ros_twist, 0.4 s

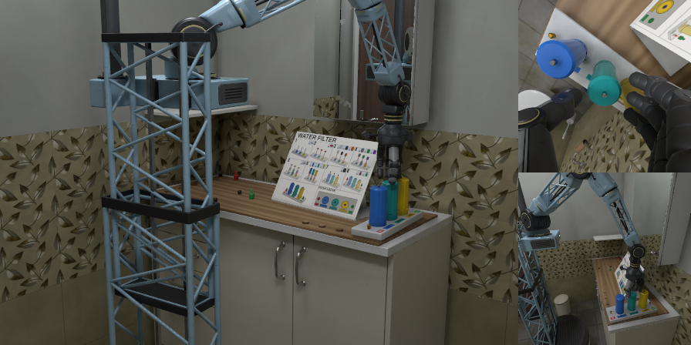R 605 -402 1052, 0 0 -100, 88 48 0, 64, tips 0 -44 176, 30 42 178, 0 43 178, -30 42 178. Base. Camera -1356 -1179 1493, 81 54 -20, 56 -83 0

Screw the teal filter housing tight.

twist: {linear: {x: -0.003, y: 0.002, z: 0.001}, angular: {x: 0.01, y: -0.01, z: 1.99}}
gripper: {position: 0.064}
thumb: {thumb_x: 0.000, thumb_y: 0.000, thumb_z: 0.000}
index: {index_x: 0.000, index_y: 0.000, index_z: 0.000}
middle: {middle_x: 0.000, middle_y: 0.000, middle_z: 0.000}
ring: {ring_x: 0.000, ring_y: 0.000, ring_z: 0.000}
cmd_vel: {linear: {x: 0.000, y: 0.000}, angular: {z: 0.000}}
